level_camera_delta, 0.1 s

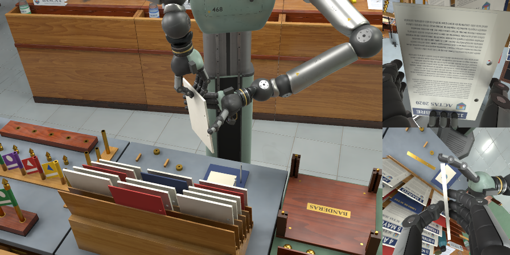R -37 732 1092, 14 99 7, 88 -16 44, 1, tips 0 -10 143, 23 9 146, 0 9 146, -23 9 146. L -31 826 1096, -91 9 -41, 41 -1 -91, 126, tips 0 89 137, 23 -85 140, 0 -85 140, -23 -85 140. Base. Camera 1165, -4 62 78, 100 6 0

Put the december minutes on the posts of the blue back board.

R500499500500500500499t500510496i500490496m500489495r500491496 L498500499500500500500t500494504i500505503m500505503r500505503 B500500500
